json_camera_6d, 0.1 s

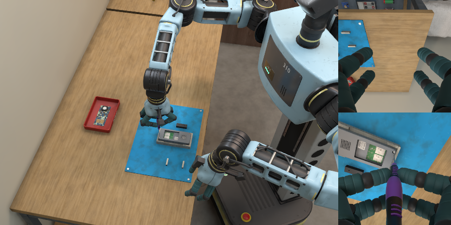R -39 38 1303, 0 61 79, -98 15 -11, 3, tips 19 -10 107, 19 9 108, -19 5 109, -19 -5 109. L 77 200 1060, -34 53 78, -19 77 -61, 58, tips 19 37 131, 19 -36 131, -19 -37 131, -19 36 131. Base. Camera 1135, 0 -62 -79
{"right": {"position": [-0.039, 0.038, 1.303], "rotation": [0.188, 0.776, -0.602, -0.982, 0.149, -0.115], "gripper": 0.003, "thumb": [0.019, -0.010, 0.107], "index": [0.019, 0.009, 0.108], "middle": [-0.019, 0.005, 0.109], "ring": [-0.019, -0.005, 0.109]}, "left": {"position": [0.077, 0.200, 1.060], "rotation": [0.919, 0.358, 0.164, -0.192, 0.771, -0.607], "gripper": 0.058, "thumb": [0.019, 0.037, 0.131], "index": [0.019, -0.036, 0.131], "middle": [-0.019, -0.037, 0.131], "ring": [-0.019, 0.036, 0.131]}, "base": [0.000, 0.000, 0.000]}

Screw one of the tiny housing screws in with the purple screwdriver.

{"right": {"position": [-0.050, 0.042, 1.299], "rotation": [0.759, 0.516, -0.397, -0.651, 0.599, -0.465], "gripper": 0.000, "thumb": [0.018, 0.000, 0.100], "index": [0.022, -0.006, 0.094], "middle": [-0.019, -0.013, 0.092], "ring": [-0.019, 0.013, 0.092]}, "left": {"position": [0.077, 0.200, 1.060], "rotation": [0.919, 0.358, 0.164, -0.192, 0.771, -0.608], "gripper": 0.058, "thumb": [0.019, 0.037, 0.132], "index": [0.019, -0.037, 0.131], "middle": [-0.019, -0.037, 0.131], "ring": [-0.019, 0.037, 0.131]}, "base": [0.000, 0.000, 0.000]}
